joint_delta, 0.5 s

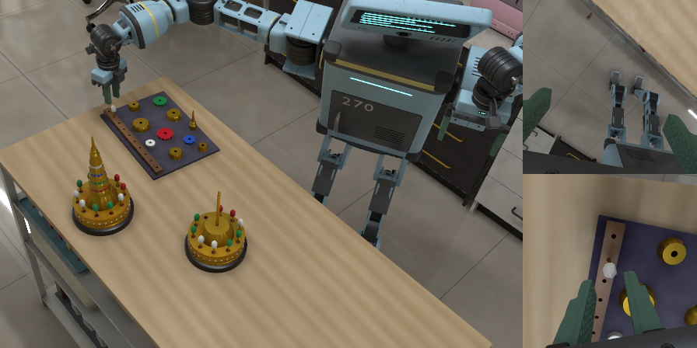R joints 94 102 -85 68 -82 80 64, 246 -779 107, 1 0 -100, -99 15 -1, 29. L joints 8 143 43 108 144 -89 45, 364 234 427, 0 0 -100, 0 -100 0, 110. Torso joints 452. Base. Camera 1525 57 1356, -67 -17 -72, -34 94 9

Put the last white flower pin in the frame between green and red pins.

R479488457493528442496500 B500500500
